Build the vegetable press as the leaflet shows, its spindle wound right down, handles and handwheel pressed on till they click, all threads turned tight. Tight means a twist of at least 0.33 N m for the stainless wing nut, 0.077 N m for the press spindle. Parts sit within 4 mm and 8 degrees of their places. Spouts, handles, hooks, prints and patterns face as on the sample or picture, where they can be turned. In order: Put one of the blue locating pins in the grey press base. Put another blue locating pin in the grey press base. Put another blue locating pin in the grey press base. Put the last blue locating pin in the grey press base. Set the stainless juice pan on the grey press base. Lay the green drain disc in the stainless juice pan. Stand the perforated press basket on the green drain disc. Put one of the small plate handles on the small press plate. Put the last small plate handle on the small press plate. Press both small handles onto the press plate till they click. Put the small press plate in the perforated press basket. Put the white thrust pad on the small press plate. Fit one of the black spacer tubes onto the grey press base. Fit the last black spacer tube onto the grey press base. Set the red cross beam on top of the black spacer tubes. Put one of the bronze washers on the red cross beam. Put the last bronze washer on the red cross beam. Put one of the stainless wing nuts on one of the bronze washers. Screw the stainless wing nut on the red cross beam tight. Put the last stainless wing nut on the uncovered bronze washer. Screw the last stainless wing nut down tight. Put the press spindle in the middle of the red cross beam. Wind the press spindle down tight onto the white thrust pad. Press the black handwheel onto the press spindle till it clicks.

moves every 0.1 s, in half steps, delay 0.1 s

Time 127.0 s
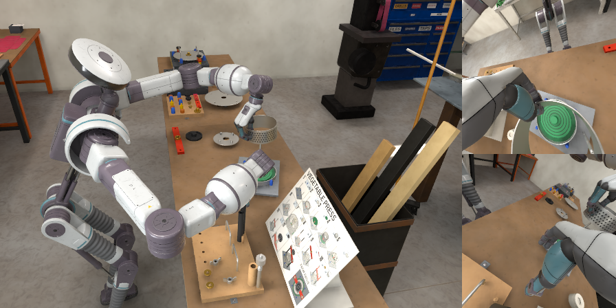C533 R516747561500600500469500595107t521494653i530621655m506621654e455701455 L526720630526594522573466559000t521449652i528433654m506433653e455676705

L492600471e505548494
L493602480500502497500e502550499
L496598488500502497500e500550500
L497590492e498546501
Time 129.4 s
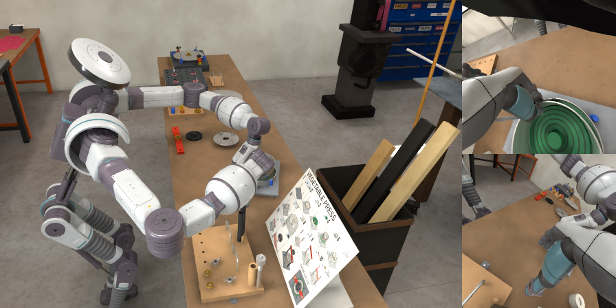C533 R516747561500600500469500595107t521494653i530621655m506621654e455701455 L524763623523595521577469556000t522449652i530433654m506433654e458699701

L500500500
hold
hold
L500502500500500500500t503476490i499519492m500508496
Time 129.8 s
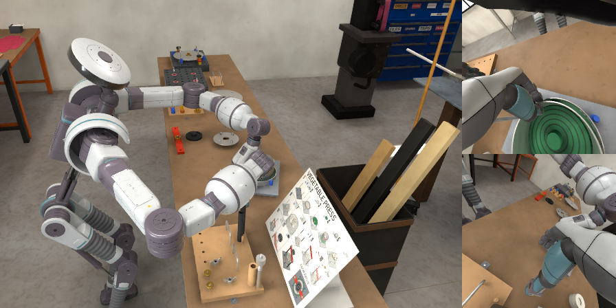C533 R516747561500600500469500595107t521494653i530621655m506621654e455701455 L524764623524595521577469556000t522449652i530433654m506433653e458699701

L500500500t501491498i500507498m500503499
Lt500501500i500499500m500499500
hold
L500500500t500500499i500499500m500499500
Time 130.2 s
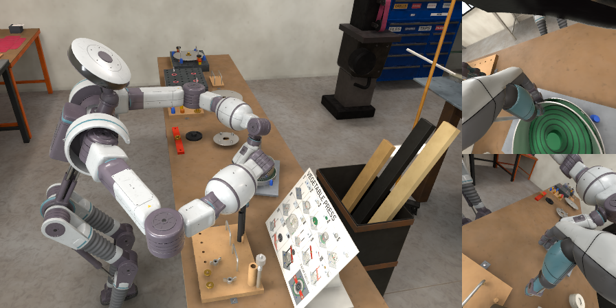C533 R516747561500600500469500595107t521494653i530621655m506621654e455701455 L524764623523595520577470557000t521452653i530432655m506432654e458700700

Li500499500m500499500
Lt500501499i500497500m500496500
Lt500506500i500492499m500492500
Lt500508500i499491499
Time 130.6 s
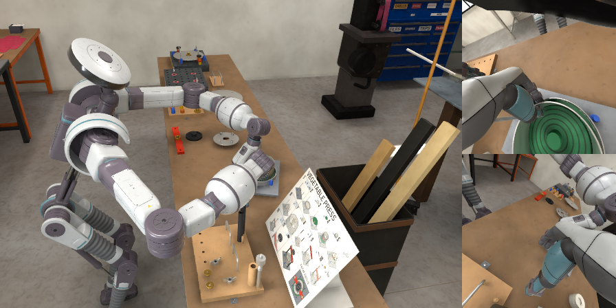C533 R516747561500600500469500595107t521494653i530621655m506621654e455701455 L524764623523595520577469556003t521453652i530430655m506430654e458699701

Lt500507501i500494500m500496501
R497496500 L500496500t500503501i500498501
R492486499 L500482500i500501501
R478478496502500499500 L500466500e503478500
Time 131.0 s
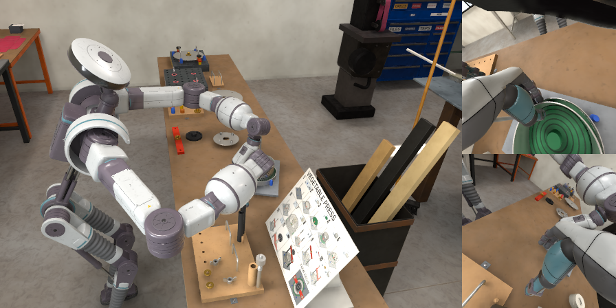C533 R516746561500600500469500595107t521494653i530621655m506621654e455701455 L524764623523595521577469556017t521461653i530423655m506424655e458699701

R451480490502500496500 L500452500e503470500
R426488482 L499448498e503470500
R418500470502500496500 L499446498
R426508457502500496500 L498452504500498500500
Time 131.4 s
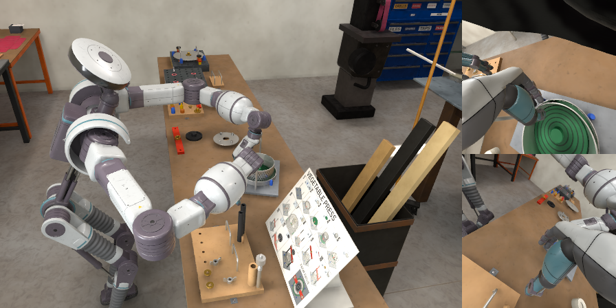C533 R505743559503600500469500595107t521494653i530621655m506621654e448698449 L525754623524595520577469556016t521460653i530424655m506424655e458694701

R449512435503500493500 L502458520498490501500
R474516418503500493500 L504468541500482503500
R499516405504500495500 L505474565498472504500e478488545
R515516404502500496500 L505474580496466505500e470488555
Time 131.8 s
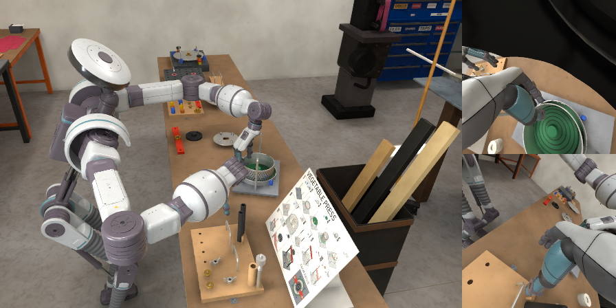C533 R496746544508600502469500595107t521494653i530621655m506621654e430690439 L525746628521595522571470563016t521460653i530424655m506424655e457691704

R521522412501500494500 L506476589495464503500e465492561
R518528426 L508480587495464503500e462496561
R511530450500500497500 L507484586495462503500e461498559
R508526473 L507484586495462503500e459498556
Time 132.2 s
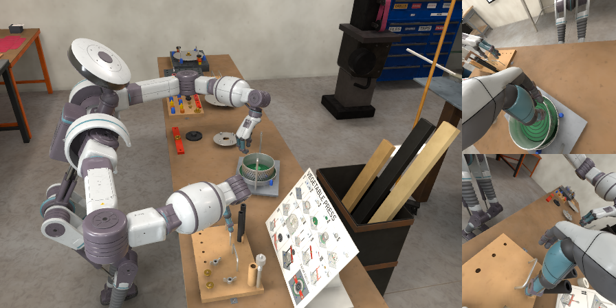C533 R500751527511599504469499595107t521494653i530621655m506621654e420684434 L525741646512597523553474581016t521460653i530424655m506424655e449689716

R503516490 L505484587494464502500e457498557
L504484588494464502500e458498554
L504488588496464501500e454500552
L506482589496462501500e458496547
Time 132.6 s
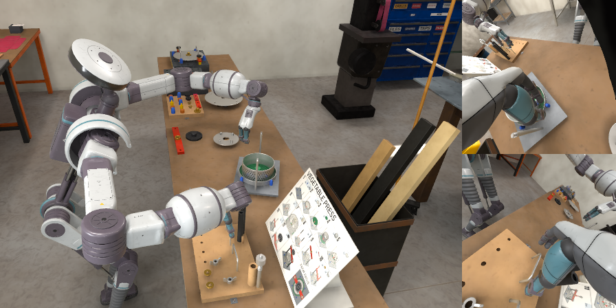C533 R501754525511599504469499595107t521494653i530621655m506621654e418684434 L525738664504598521530478593016t521460653i530424655m506424655e440689728

L505488587494462502500e456498546
L504490585493464500500e458500544
L505482587494464499500
L504488588496464498500
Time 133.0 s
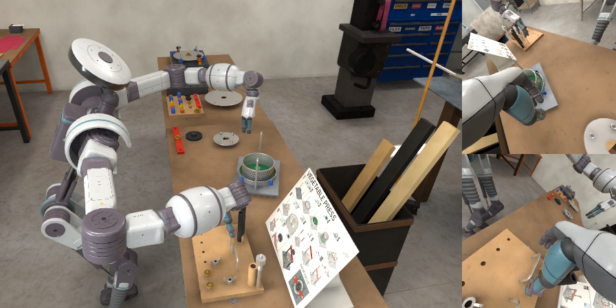C533 R501754525512599504469500595107t521494653i530621655m506621654e418684434 L526735683499598517503483598016t521460653i530424655m506424655e431688738

L505486590496462498500
L504486588494462499500e452494536
L504486588494464499500e453492534
L504486585495464496500e454496532
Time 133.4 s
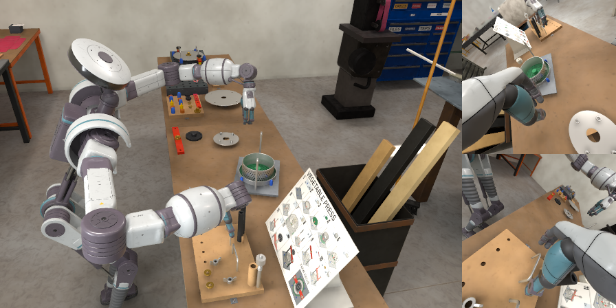C533 R501753525512599504469500595107t521494653i530621655m506621654e418684434 L527732701495599513476486596016t521460653i530424655m506424655e421688745

L504490588495464496500e458500530
L504486588495464496500e456496528
L504486588495462496500e460494526
L502488586498462497500
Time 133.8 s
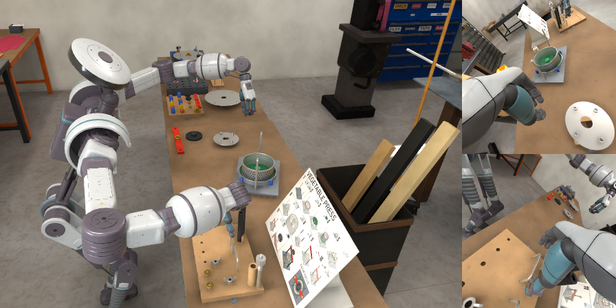C533 R501754525511599504469500595107t521494653i530621655m506621654e418684434 L527729719494600507452491587016t521460653i530424655m506424655e413687751

L502488586498464497500
L502490586497464495500
L504494588497462495500
L502494586498462494500e467494519
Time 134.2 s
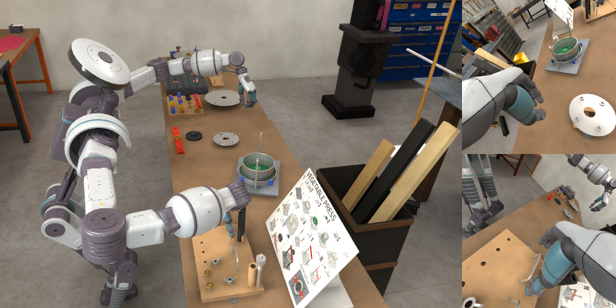C533 R501754525512599504469500595107t521494653i530621655m506621654e418684434 L527727737495600503430494571016t521460653i530424655m506424655e405687756

L501496585498464494500e466492517
L499500579498468494500e469496515
L500508559499476496500
L502514538500484497500
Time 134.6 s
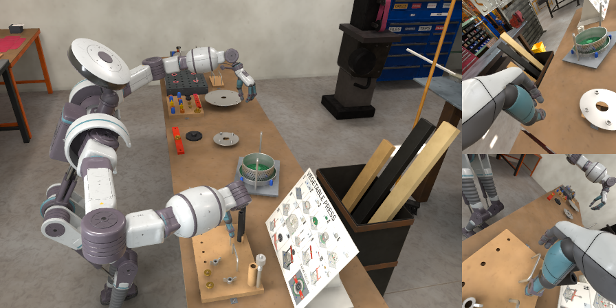C533 R501753525512599504469500595107t521494653i530621655m506621654e419684434 L527726754498600500414498551016t521460653i530424655m506424655e398686759

L503510518500492497500
hold
hold
hold
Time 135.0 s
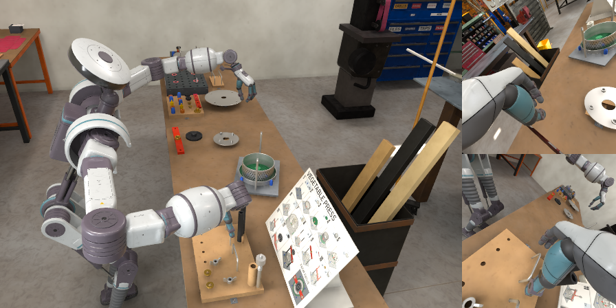C533 R501754525511599504469500595107t521494653i530621655m506621654e419684434 L528728758500600500412499547016t521460653i530424655m506424655e396687760

R499512498 L500500500
R499524498499498498500
R500536500
R500540500
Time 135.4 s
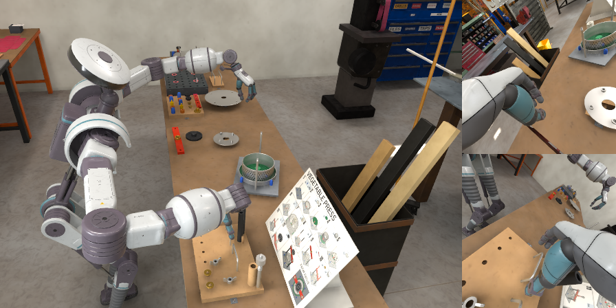C533 R501757525512599504468500595107t521494653i530621655m506621654e419684434 L528728758500600501412499547016t521460653i530424655m506424655e396687760

R500534500
R500524500t500503500i500498500m500498500
R500512500t500507500i500495500m500495500
Ri500492500m500491500
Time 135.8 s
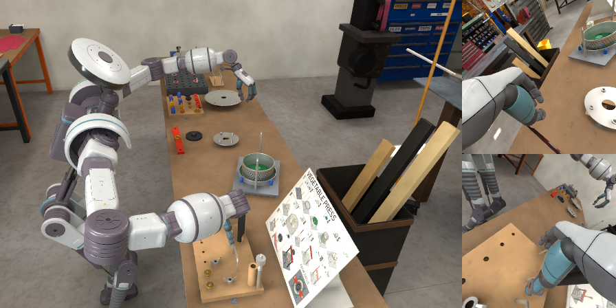C533 R501763525512599504468500595104t521496653i530620655m506621654e420685434 L528728758500600501412499547016t521460653i530424655m506424655e396687760

R500500500t500506500i500495500m500495500
Rt500506500i500495500m500495500
Rt500503500i500499500m500499500
Rt500506501i500496500m500497500
Rt500510501i500494501m500496500
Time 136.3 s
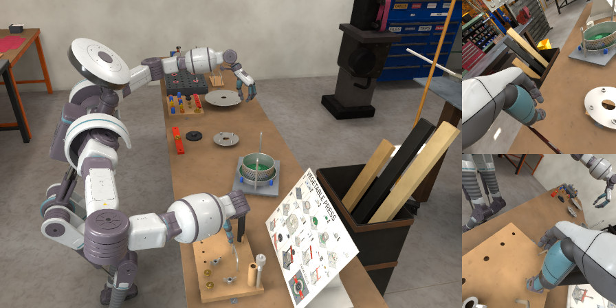C533 R501763525512599504468500595089t522504653i530612655m506613654e420685434 L528728758500600501412499547016t521460653i530424655m506424655e396687760

Rt500512501i500493501m500495500
R500498500i500495500
R500486500i500497500m500493500
R501470502t499509500
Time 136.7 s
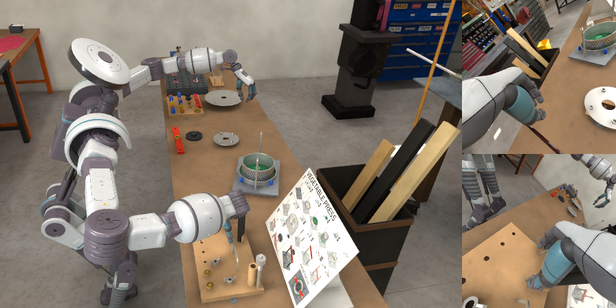C533 R501763525512599504468500595082t522507654i530606655m506614655e420685434 L528728758500600501412499547016t521460653i530424655m506424655e396687760

R500460503i500499500
R500460510t499508500
R497466534500502500500t499506500i500501500m500494500
R498474563t499504500i500502500
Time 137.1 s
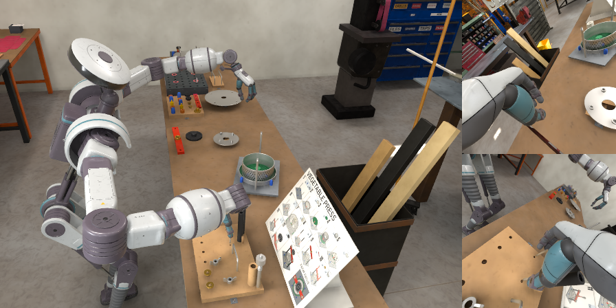C533 R501756525512599504468500595081t522508654i530604655m506614655e419684434 L528728758500600501412499547016t521460653i530424655m506424655e396687760

R498482590500504500500t499503500i500503500m500495500
R498486604500504500500m500494500
R497490613501504502500t499505500
R495492614502504499500t499507500i500499500m501493500
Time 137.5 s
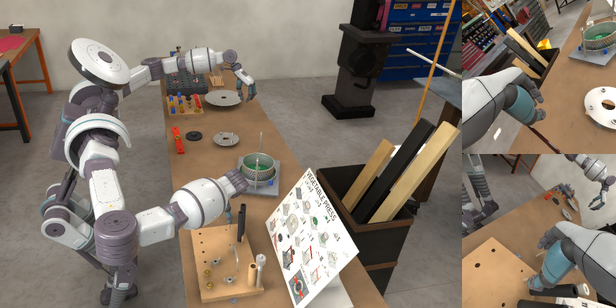C533 R500752542512599503470501596083t522507654i530606655m506614655e427689437 L528728758500600501412499547016t521460653i530424655m506424655e396687760

R495494614502504499500t499508500i500498500e573534537
R495494614502504499500
R495494614502504499500m500493499
R495498614502504499500t499506500m500494500
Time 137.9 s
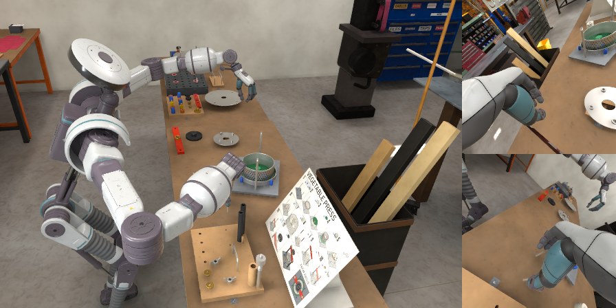C533 R498750566512599503473501596082t522507654i530605655m506614655e443697446 L528728758500600501412499547016t521460653i530424655m506424655e396687760

R495498614502504499500t499505500i500501500
R495498614503504500500t499504500i500502500m500495500e580528568
R497496613502504499500t499503500
R497496613502504499500i500502500
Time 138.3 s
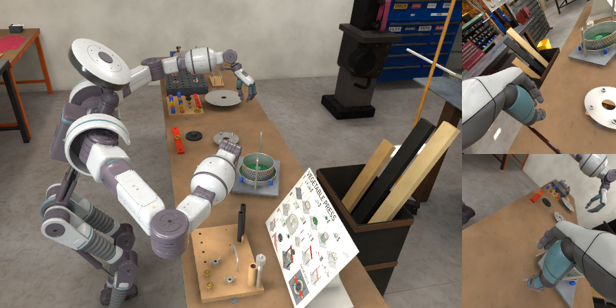C533 R497750590512599503476500597082t521507654i530606655m506614655e460705459 L528728758500600501412499547016t521460653i530424655m506424655e396687760

R495498614502504499500t499506500i500500499m500494500
R495498614502504499500t499507500i500499500m500493499
R497496613502504499500i500498500e566518593
R497496613502504499500i500499500m501494499e562512598
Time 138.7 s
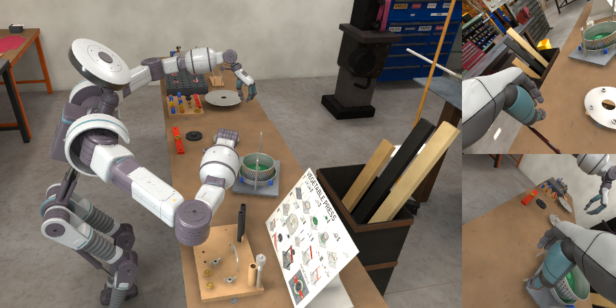C533 R495749614512599502479500598083t521507654i530606655m506614655e476711478 L528728758500600501412499547016t521460653i530424655m506424655e396687760

R497498613502504499500t499504500i500501500m501495500e557512602
R495498614502504499500t499503500i500502500m501496500e552512605
R495498614502504499500t499502500i500503500m500496500e546510607
R497498613502504499500e540508609
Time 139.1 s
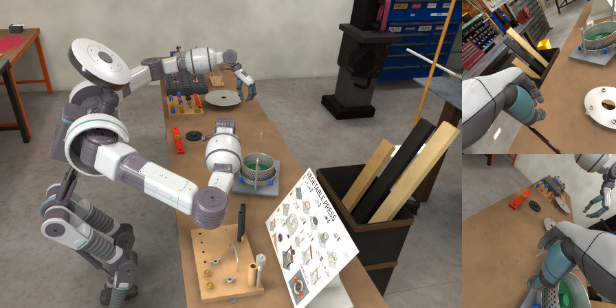C533 R494749637512599502482500598083t521506653i530606655m506614655e488713500 L528728758500600501412499547016t521460653i530424655m506424655e396687760

R497498613502504499500t500504500i500501500m500495500e536506609
R497498613502504499500t500506500i500499500e530504611
R497498613502506499500t500507500i500498500m500494500e524502610
R497496613e519498609
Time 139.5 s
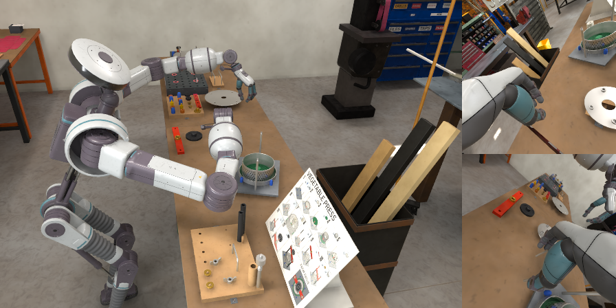C533 R493748661512599502485500599084t521506653i530608655m506613655e496714524 L528728758500600501412499547016t521460653i530424655m506424655e396687760

R497498613502504499500t500505500m500495500
R497498613502504499500t500503500i500501500m500496500
R497502613502504499500t500502500i500502500
R497502613502504499500t500502500e498494607
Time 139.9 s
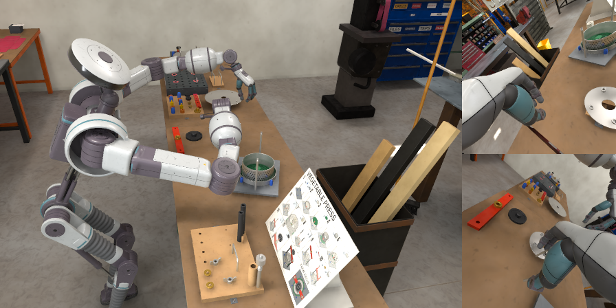C533 R491747685512599501489500599083t521507653i530606655m506614655e498714548 L528728758500600501412499547016t521460653i530424655m506424655e396687760

R499504613502504499500t500502500i500502500e493490608
R498506612500504497500m500497500e486492605
R498512602502504499500e482498596
R498516587502504499500t500504500m500496500
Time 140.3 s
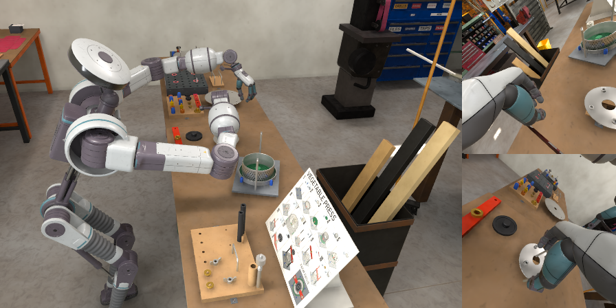C533 R490748709512599501492500600085t521506653i530609655m506613655e496712571 L528728758500600501412499547016t521460653i530424655m506424655e396687760

R501522553i500499500
R500522524t500505501
R505516504
Rt499504500
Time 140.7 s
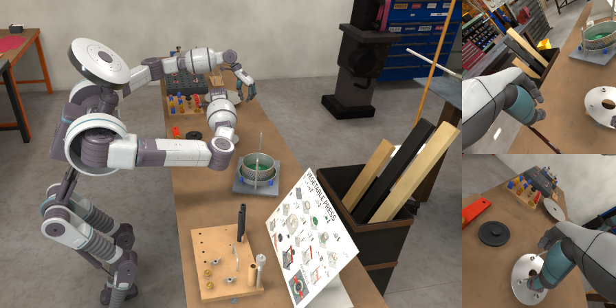C533 R489752722512599501493500600085t522506653i530608655m506613655e493713583 L528728758500600500412499547016t521460653i530424655m506424655e396687760

R502502499502500499500t499505500i500499500m500495500
Rt500509500i500496500m500494500
Rt500510500m500493499
Rt500508500i500498500m500494499
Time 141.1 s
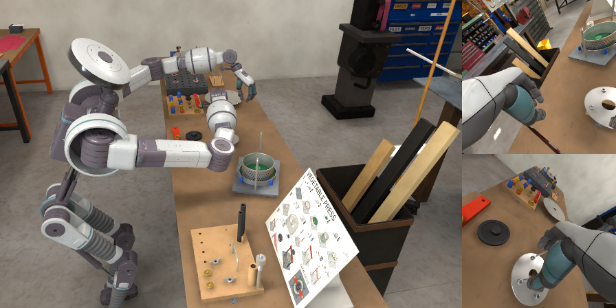C533 R489753722513599501493499600084t521506653i530607655m506613655e493714583 L528728758500600501412499547016t521460653i530424655m506424655e396687760

Rt499504500i500502500m500495500
R499504498498500501500t499502500i500503500m501495500
R497508500496500501500i500503500m501496500
R497510500t499501500i500502500
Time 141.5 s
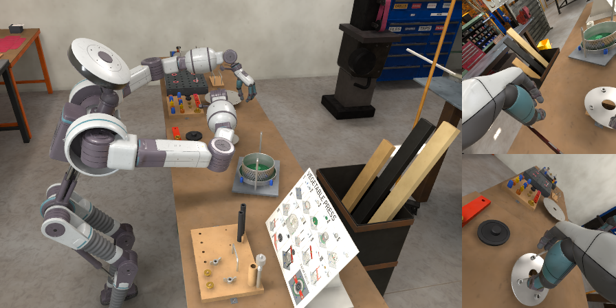C533 R489753722512599501493500600083t522507653i530606655m506614655e493714583 L528728758500600501412499547016t521460653i530424655m506424655e396687760

R498506501i500502500
R500508500
R500512500t500505500i500499500m500496500
R500518500t500508500i500497500m500496500
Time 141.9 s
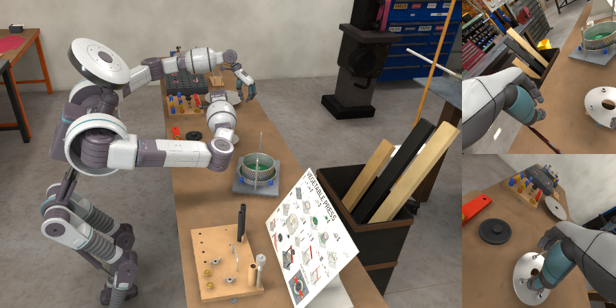C533 R489755722512599500493501600086t521505653i530609655m506613655e493714584 L528728758500600501412499547016t521460653i530424655m506424655e396687760

R498518501t500509500m500495500
Rt500507500m500495500
Rt499504500i500501500m500496500
Rt499503500i500502500
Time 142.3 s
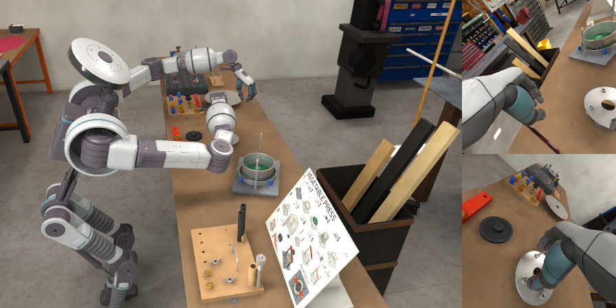C533 R489758722512599500493501600083t522507653i530606655m506613655e492716584 L528728758500600501412499547016t521460653i530424655m506424655e396687760

Rt499502500
Rt500502500m500498500
Rt500501500i500499500m500499500
R500500500t500501500i500499500m500501500
Rt500499500i500499500
Ri500501500m500501500
Rt500499500i500502500m500501500
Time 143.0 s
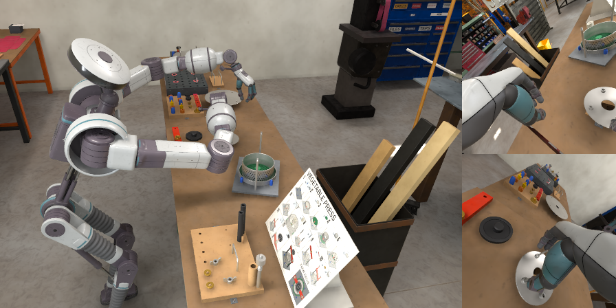C533 R489758722512599500493501600086t521505653i530607655m506614655e492716584 L528728758500600501412499547016t521460653i530424655m506424655e396687760

Rt500497500i500504500m500503500
Rt500492500i500509500m500507500
Rt500491500i500510500m500508500
Rt500494500m500505500
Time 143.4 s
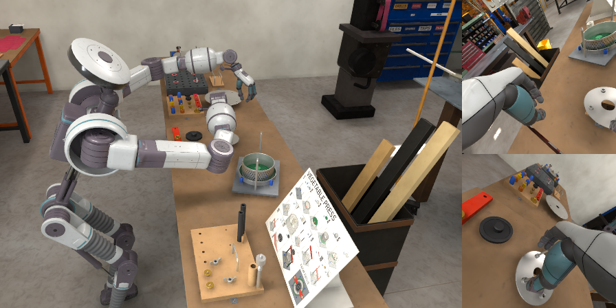C533 R489758722512599500493501600097t521500653i530614655m506619655e492716584 L528728758500600501412499547016t521460653i530424655m506424655e396687760

Rm500501500
R498496501m500498500
R498482501i500501500
R500462500t500499501i500502500m500499500
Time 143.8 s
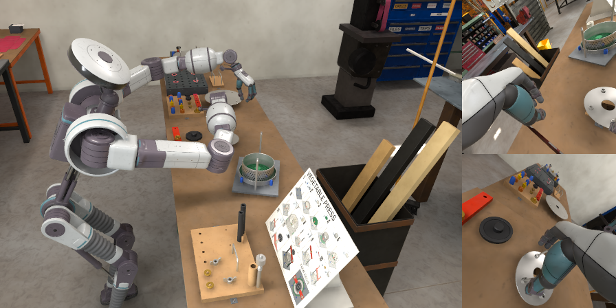C533 R489757722512599500493501600104t521496653i530619655m506621655e492716584 L528728758500600501412499547016t521460653i530424655m506424655e396687760

R500446500m500501500e507468503
R500442497t500499500e508464501
R497450482e511472487
R493466463e513486466
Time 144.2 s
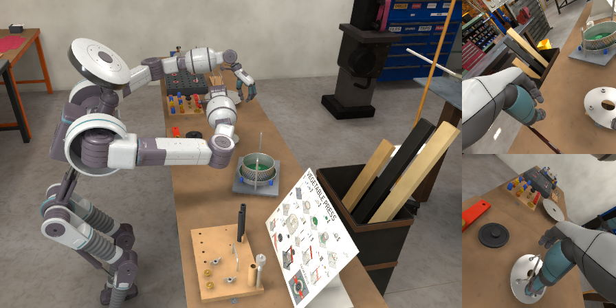C533 R489746721513599500493501600106t521495654i530621655m506621655e493711584 L528728758500600501412499547016t521460653i530424655m506424655e396687760

R489478432500498500500e517496437
R485486406500496500500e518504411
R481492391501496502500e516508398
R481498386500496503500e512510393
